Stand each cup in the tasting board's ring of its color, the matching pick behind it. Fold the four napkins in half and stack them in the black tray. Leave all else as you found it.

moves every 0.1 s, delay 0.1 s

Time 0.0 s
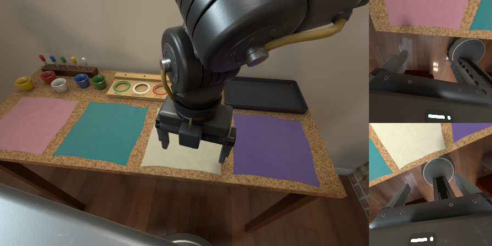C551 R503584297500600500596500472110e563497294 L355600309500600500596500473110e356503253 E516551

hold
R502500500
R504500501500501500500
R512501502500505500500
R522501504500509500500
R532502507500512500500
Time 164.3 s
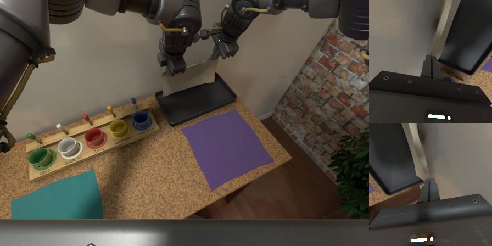C556 R528613403482591537460458582002e574530327 L484613382482591538539542418002e452522325 E500556

R500501500
L500500500
hold
hold
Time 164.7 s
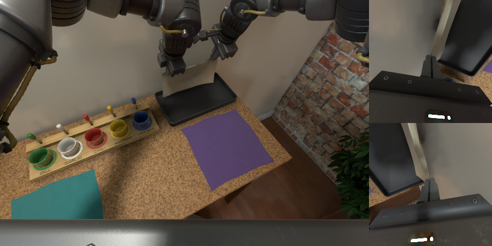C556 R528614404482591538460458582002e574531328 L484614383482591538539542418002e452523326 E500556

hold
hold
hold
hold
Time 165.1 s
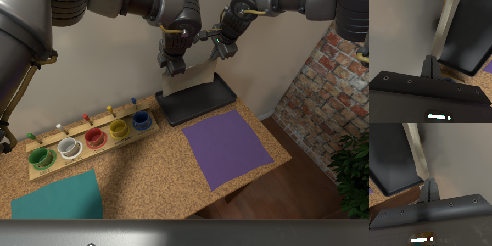C556 R528614404482591538460458582002e574531328 L484614383482591538539542418002e452523325 E500556

hold
hold
hold
hold
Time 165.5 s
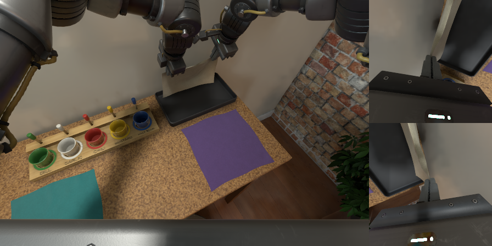C556 R528614404482591538460458582002e574531328 L484614383482591538539542418002e452523325 E500556

hold
hold
hold
hold
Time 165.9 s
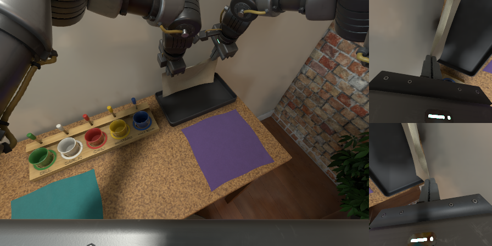C556 R528614404482591538460458582002e574531328 L484614383482591538539542418002e452523325 E500556

hold
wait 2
R500501500 L500501499
R500502500 L500503499
R500505498 L500506498
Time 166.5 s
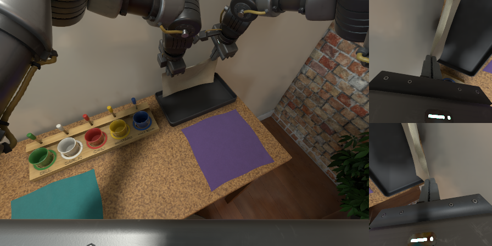C556 R528614404482591538460458582002e574531328 L484614382482591538539542418002e452523326 E500556

R500508497 L500508497
R502508494e504498499 L502507494
R504506491499500500500e507497498 L504505491500500499500
R506503488 L506504488499500499500
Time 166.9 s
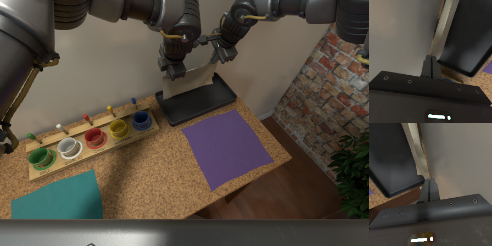C556 R528617402482591538460458582002e574532328 L484617381482591538539542418002e452524326 E500556

R506503486499500500500 L506504487
R506504487 L506505487499500500500
R506506488498500499500 L506506488499500500500
R506508489 L506507489498500499500
